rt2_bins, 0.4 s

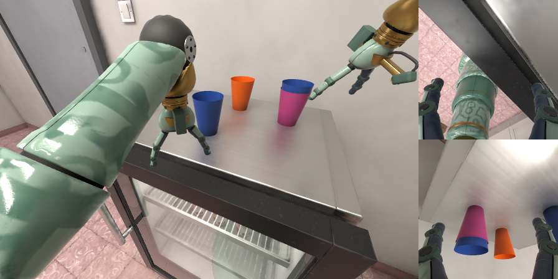R 331 -362 145, 43 -3 -90, 5 100 -1, 83, tips 0 -50 96, 0 49 97. L 352 -63 55, 0 0 -100, 0 -100 0, 83, tips 0 50 96, 0 -49 97. Camera 114 -32 249, 78 -28 -56, -34 -94 0

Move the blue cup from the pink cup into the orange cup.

0 172 105 137 126 71 122 0 128 128 128 128 128 128 128 128 128 128 128 128 0 128 128 128 128 128 128
